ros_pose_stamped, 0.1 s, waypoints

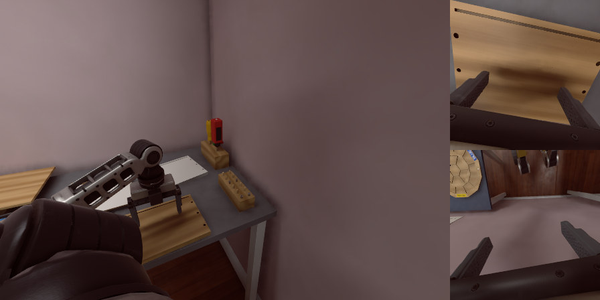R 341 -158 1297, 0 0 -100, 0 100 0, 110. L 194 533 814, 0 0 -100, 98 -19 0, 110. Base. Head 53 27. Camera 95 73 1248, 54 71 -45, 80 -60 0
right_pose: {position: {x: 0.3415, y: -0.1581, z: 1.2969}, orientation: {x: 0.000, y: 1.000, z: 0.000, w: 0.000}}
right_gripper: {position: 0.1100}
left_pose: {position: {x: 0.1936, y: 0.5330, z: 0.8138}, orientation: {x: -0.772, y: -0.636, z: -0.001, w: 0.002}}
left_gripper: {position: 0.1100}
base: {forward: 0.0000, left: 0.0000, turn_left: 0.000}
head: {pan: 0.926, tilt: 0.468}

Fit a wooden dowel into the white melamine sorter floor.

right_pose: {position: {x: 0.3409, y: -0.1586, z: 1.2969}, orientation: {x: 0.000, y: 1.000, z: 0.000, w: 0.000}}
left_pose: {position: {x: 0.1936, y: 0.5330, z: 0.8108}, orientation: {x: -0.771, y: -0.636, z: -0.003, w: -0.002}}
base: {forward: 0.0000, left: 0.0000, turn_left: -0.001}
head: {pan: 0.923, tilt: 0.469}
